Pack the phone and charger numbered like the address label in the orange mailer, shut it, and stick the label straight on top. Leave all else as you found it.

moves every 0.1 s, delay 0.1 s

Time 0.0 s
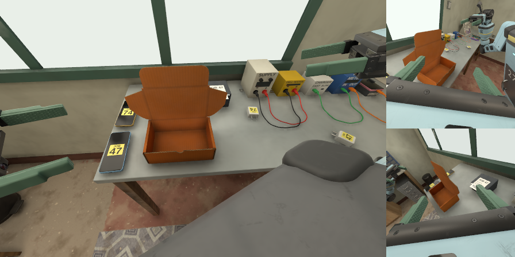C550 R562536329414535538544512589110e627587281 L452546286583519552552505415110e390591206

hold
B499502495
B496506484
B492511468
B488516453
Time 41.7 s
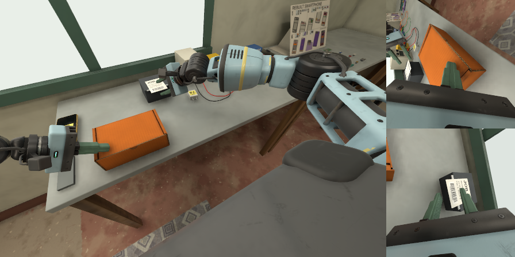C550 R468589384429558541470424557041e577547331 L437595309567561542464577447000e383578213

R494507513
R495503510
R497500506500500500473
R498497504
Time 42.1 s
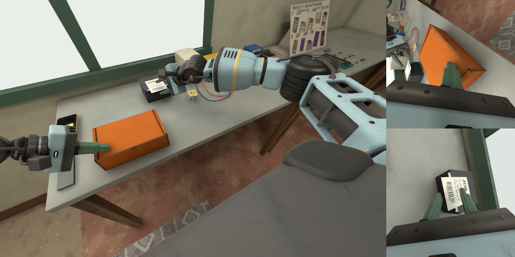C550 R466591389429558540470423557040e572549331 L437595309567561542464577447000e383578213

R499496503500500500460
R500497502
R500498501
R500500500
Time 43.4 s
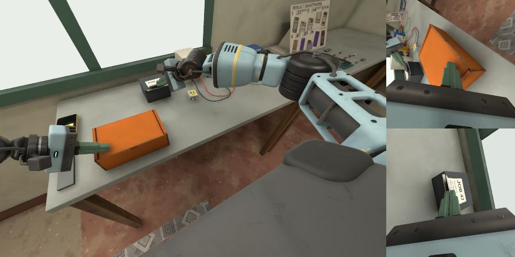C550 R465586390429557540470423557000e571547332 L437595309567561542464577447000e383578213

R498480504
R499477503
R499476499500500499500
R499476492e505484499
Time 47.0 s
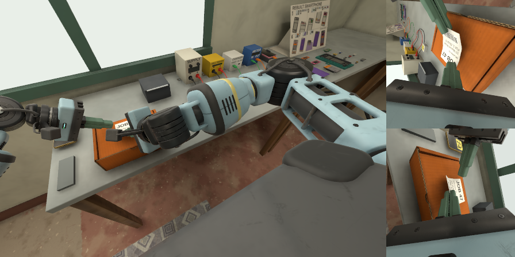C550 R452589322430558542471423557000e559551331 L437590331567562541450579464000e392574234

L522508516
L516510511
L509511506
R501500499 L503510503
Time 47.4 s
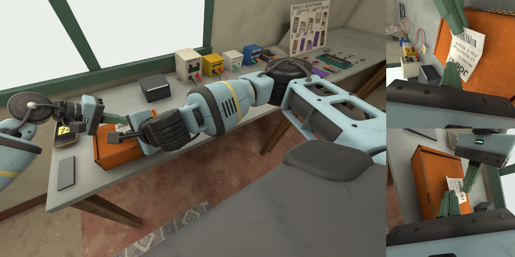C550 R452589322430558542471423557000e559551331 L444594336567562542450578464000e397575239

R502500497 L500506501
R504500492498500499514
R508499485496500498500
R510498480494500497500 L499506501
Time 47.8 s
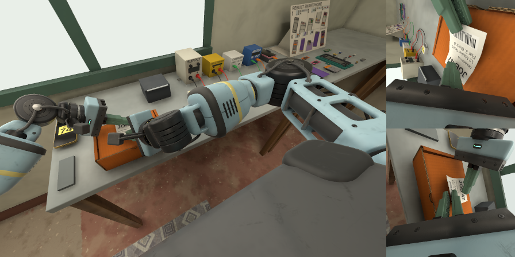C550 R453589320430559541471424558014e559551331 L444594336567561542450579464000e397575239

R511503479492500495500
R511509478490500495500e498497500
R508515482490500495500
R505520488492500495500
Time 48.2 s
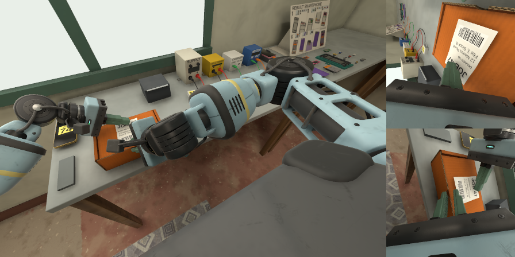C550 R458592309435569532466435568014e559550332 L444594336567561542450579465000e397576239

R501520496494500497500
R499517503496500498500
R498511505
R498507504
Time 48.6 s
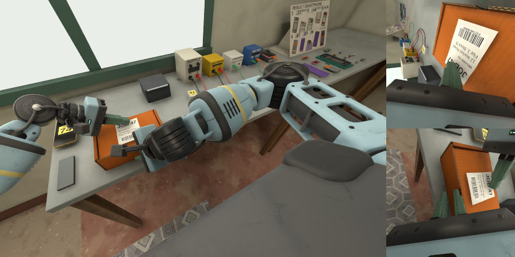C550 R458599309437573528464441572014e559554331 L444594336567561542450579465000e397576239

hold
hold
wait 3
R500500502
hold
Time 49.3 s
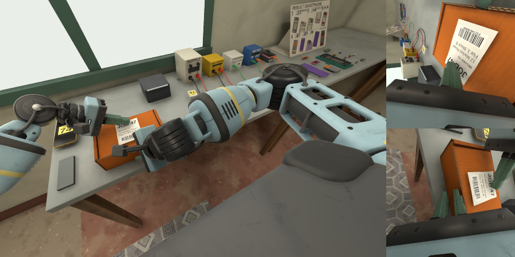C550 R458600309437573528464441572014e559554331 L444594336567561542450579465000e397576239

hold
hold
L500505499
L501504497
L504504492
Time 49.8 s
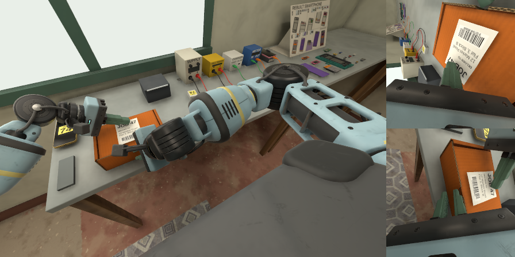C550 R458600309437573528464441572014e559554331 L444594336567561543450579465000e397576238

R500500501500500500500 L507504486
L509505482
L510504481
L510504480
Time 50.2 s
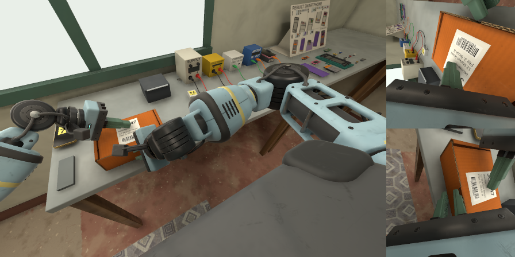C550 R458600309437573527463441572014e559554331 L447594331566561543450579465000e395577235

L510503480499501500500
L510503480
L510503481
L509503482
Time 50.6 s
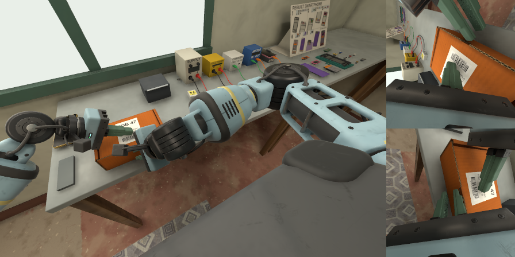C550 R458600309437573527464441572014e560554331 L451594323566561543450579465000e392579230

L509503482
L507503485
L506502489
L504502492
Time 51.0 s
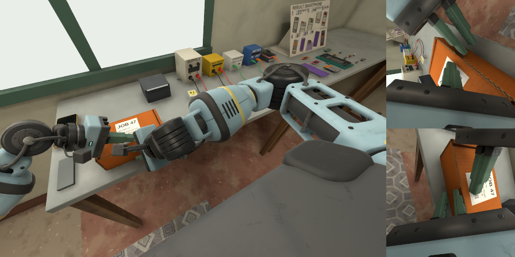C550 R458600309437573527464441572014e559554331 L454594317566561543450579465000e390580225

L502502496
hold
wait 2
R502497500 L500498498
R504493500 L498494498
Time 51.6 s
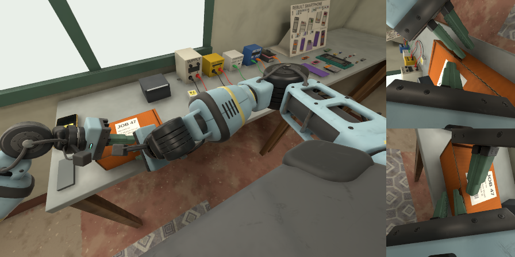C550 R458600309437573528464441572014e559554331 L454594316567561542450579465000e390580224

R509486501 L494487497499499499500
R513481502499501500500 L490481496499498499500
R519477508498503501500e521484501 L483478492497494497500
R524474516497505502511e531482500 L475476489495489494518
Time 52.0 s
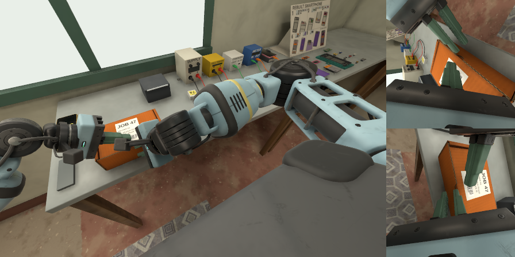C550 R461594310437573528464442573014e563551331 L452590315567561542451579463000e388578223

R529472523495507502500e540482498 L468476486494485492500
R533472527494508502530 L464478484493482491540
R535472529494509502500 L462481483492481490530
R535474529494509502521 L463483484492481490528
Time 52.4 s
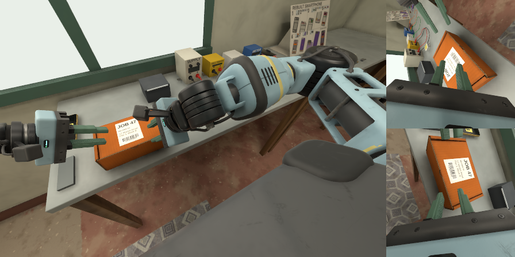C550 R474582319438573529474446580040e580543330 L439579309563559551469579447032e381574213

R535478527494509502500 L465486485492482490500
R534482524494509503500e539490484 L469489487493484491500
R525487517495506502500e530492487 L477493490495488494500
R516492511497504501500e517497492 L486496493497493496500
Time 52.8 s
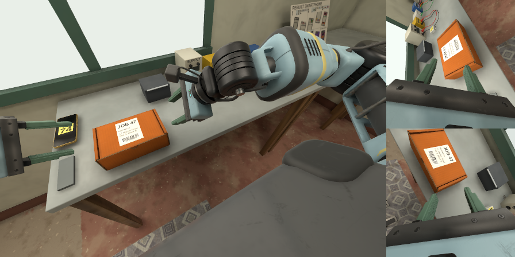C550 R489572331439573530487453587061e598540325 L424574302556556561497575434060e376570199

R507497506 L493500497498497498500
R502499502
hold
hold
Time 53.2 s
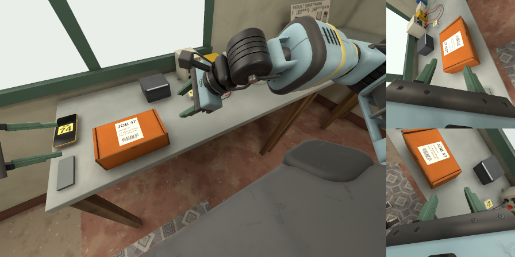C550 R494569333439573531491455589061e603538322 L420572300554556563504573431060e375568196

hold
hold
hold
R500500499
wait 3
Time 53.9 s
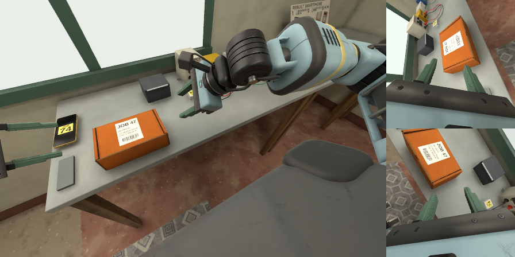C550 R494570333439573531491455589061e603538322 L420572300554556563504573431060e375568196

hold
hold
hold
hold
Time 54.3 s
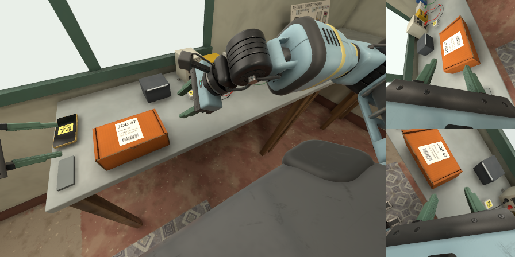C550 R494570333439573531491455589061e603538322 L420572300554556563504573431060e375568196

hold
hold
hold
hold
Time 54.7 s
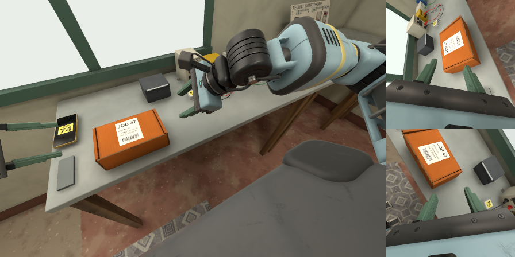C550 R494570333439573531491455589061e603538322 L420572300554556563504573431060e375568196

done
